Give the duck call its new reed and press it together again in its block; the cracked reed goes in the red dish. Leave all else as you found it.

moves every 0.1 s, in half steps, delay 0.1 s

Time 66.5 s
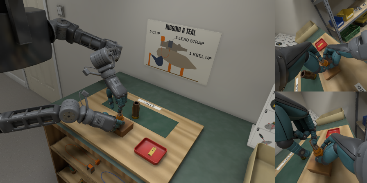C531 R487637415548558566581499442014t520527624i519567625m506545562r490543556e355620383 L484621418501600501425500566014t515474624i515433625m506457574r490460566e467593524

L497526507
Li500497501
L497524507
Rt504534486 Li500496502
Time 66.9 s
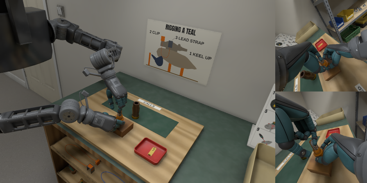C531 R487637415548558566581499442015t519527624i519567625m506545562r490543556e355620383 L484622418502600499425502566013t515474624i516435624m506457574r490460566e466594524

hold
Li499495502
Li499494502
L495522507t500505500i499488502
L496502505t500513500i499477501
L498480506i499474500
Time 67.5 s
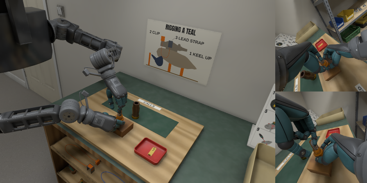C531 R487637415548558566581499442015t519527624i519567625m506545562r490543556e355620383 L484621418502600499425502566015t515475625i515434625m506457574r490460566e466594524

L513460512501494503500i500477498
L525452519499490502500i500499499
L532468526499488502500i500507500
L534486529499486502500t500501500i500509501
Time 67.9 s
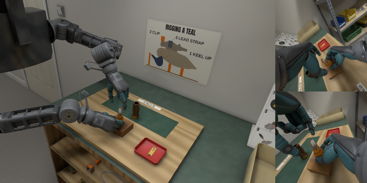C531 R487637415548558566581499442014t519527624i519567625m506545562r490543556e355620383 L486615420500600501422500563039t515487625i515409625m506456574r490460566e467591524

L523498518i500505500
hold
hold
L499500502
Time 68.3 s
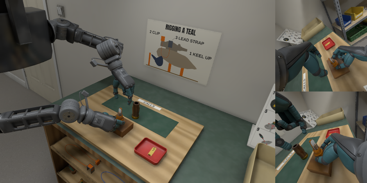C531 R487637415548558566581499442014t519527624i519567625m506545562r490543556e355620383 L490613424499600500419500558035t515488625i515418625m506456574r490460566e468590527

hold
Lt500503500i501496501m500500504
Lt500510501i503488501m499496522
Lt500518500i505482500m499475542
Lt500520499i506484499m500451544
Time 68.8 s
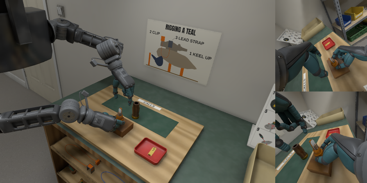C531 R487637415548558566581499442014t519527624i519567625m506545562r490543556e355620383 L490613424500600500419500558046t515494625i517410626m505456588r490460566e468590527

Lt500515498i503488498m501443528
Li504494498m501463508
Lm501481500
hold
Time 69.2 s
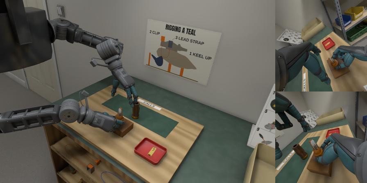C531 R487637415548558566581499442014t519527624i519567625m506545562r490543556e355620383 L490613424500600500419500558096t515512623i522396625m506399625r490460566e468590527

Li501497499
hold
hold
L508502507t500485501i500509500m500511500
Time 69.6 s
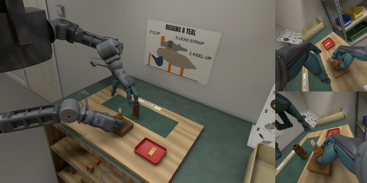C531 R487637415548558566581499442014t519527624i519567625m506545562r490543556e355620383 L490613424500600500419500558096t515512623i524397625m506394625r490460566e468590527

L518502514t500483501i500511500m500512500
L528504522t500485501i500511500m500512500e503494525
L534504527t500494500i500510500m500512500
L542506535t500494500i500505500m500506500
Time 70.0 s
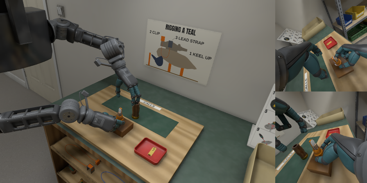C531 R487637415548558566581499442014t519527624i519567625m506545562r490543556e355619383 L495613428500600500419500558073t515496624i523408625m506407625r490460566e468590529

L544508535i500504500m500505500
L542510535t500498500i500499500m500501500
L535514530t500494500i500502500m500504500r500500499
L526522521t500498500i500501500m500501500r500500501
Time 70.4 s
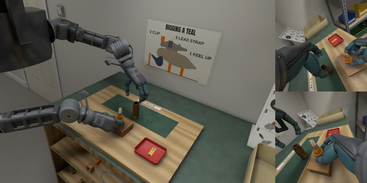C531 R487637415548558566581499442014t519527624i519567625m506545562r490543556e355619383 L504615435500600500419500558064t515491624i523413626m506413625r490460566e468590536

L516526513t500494500i500504500m500503500r500500499
L506524507t500502500i500502500m500501500r500500501
L501520503
L500514500
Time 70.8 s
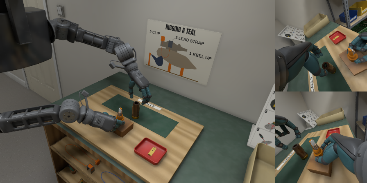C531 R487637415548558566581499442014t519527624i519567625m506545562r490543556e355619383 L507620437500600500419500558057t515488624i523416626m506416625r490460566e468591539

hold
hold
hold
L497510501t500495500i500504500m500505500
L495520502
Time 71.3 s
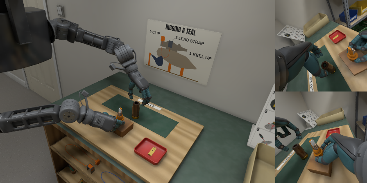C531 R487637415548558566581499442014t519527624i519567625m506545562r490543556e355619383 L507621437500600500419500558059t515490624i523416626m506416625r490460566e468592539

L497530503t500495500i500505500m500505500
L497532503t500496500i500505500m500505500
L499528502t500496500i500505500m500505500
L500520500t500496500i500505500m500505500
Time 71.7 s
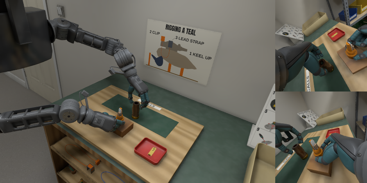C531 R487637415548558566581499442014t519527624i519567625m506545562r490543556e355619383 L507628437500600500419500558047t515484624i523422626m506423625r490460566e467594540

L500512500t500496500i500506500m500505500
Lt500496500i500506500m500505500
Lt500496500i500506500m500505500
Lt500496500i500506500m500505500
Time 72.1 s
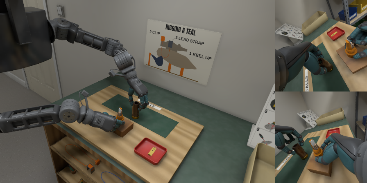C531 R487637415548558566581499442014t519527624i519567625m506545562r490543556e355619383 L507630437500600500419500558036t515480624i523430626m506429625r490460566e466595540

Lt500496500i500506500m500505500
Lt500501500i500501500m500505500
Lt500495499i500503499m500501499
Lt501488497i500505498m500503498r500500498
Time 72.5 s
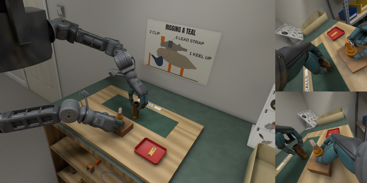C531 R487637415548558566581499442014t519527624i519567625m506545562r490543556e355619383 L507629437500600500419500558032t515480625i524433626m506434626r490460566e466595540

Lt501480496i499508498m500505498r500500497
Lt501481496i499509498m500507498
Li498510497m500508497r500500497
Lr500500497
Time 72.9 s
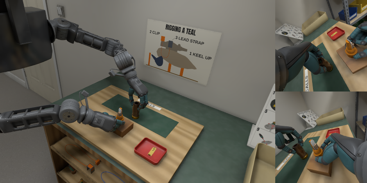C531 R487637415548558566581499442014t519527624i519567625m506545562r490543556e355619383 L507629437500600500419500558029t515477624i524433626m506432625r490460563e466595540

L500498500t502483496
L498482499r500500497e504486500
L497460497
L495436496r500499497
